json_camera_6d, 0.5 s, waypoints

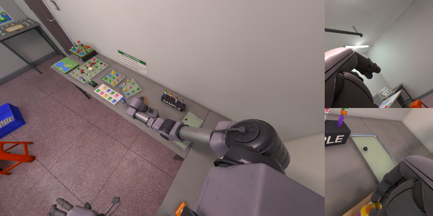R -70 67 910, -1 49 87, 99 14 -7, 8, tips 14 36 124, 21 59 125, 5 58 125, -12 43 56, -28 40 51. L -378 407 457, -77 13 62, 58 56 59, 96, tips 15 12 123, 26 -105 124, 5 -106 125, -16 -106 122, -40 -102 103. Base. Camera 983, 0 -50 -87
{"right": {"position": [-0.070, 0.067, 0.910], "rotation": [0.158, -0.858, 0.489, 0.987, 0.140, -0.073], "gripper": 0.008, "thumb": [0.014, 0.036, 0.124], "index": [0.021, 0.059, 0.125], "middle": [0.005, 0.058, 0.125], "ring": [-0.012, 0.043, 0.056], "little": [-0.028, 0.040, 0.051]}, "left": {"position": [-0.378, 0.407, 0.457], "rotation": [0.268, -0.820, 0.506, 0.580, 0.557, 0.594], "gripper": 0.096, "thumb": [0.015, 0.012, 0.123], "index": [0.026, -0.105, 0.124], "middle": [0.005, -0.106, 0.125], "ring": [-0.016, -0.106, 0.122], "little": [-0.040, -0.102, 0.103]}, "base": [0.000, 0.000, 0.000]}

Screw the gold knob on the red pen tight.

{"right": {"position": [-0.070, 0.067, 0.908], "rotation": [0.401, -0.793, 0.458, 0.916, 0.345, -0.204], "gripper": 0.010, "thumb": [0.014, 0.035, 0.124], "index": [0.021, 0.060, 0.125], "middle": [0.005, 0.059, 0.125], "ring": [-0.012, 0.043, 0.056], "little": [-0.027, 0.039, 0.051]}, "left": {"position": [-0.378, 0.407, 0.457], "rotation": [0.268, -0.820, 0.507, 0.581, 0.557, 0.594], "gripper": 0.096, "thumb": [0.015, 0.012, 0.123], "index": [0.026, -0.105, 0.124], "middle": [0.005, -0.106, 0.125], "ring": [-0.016, -0.106, 0.122], "little": [-0.040, -0.102, 0.103]}, "base": [0.000, 0.000, 0.000]}
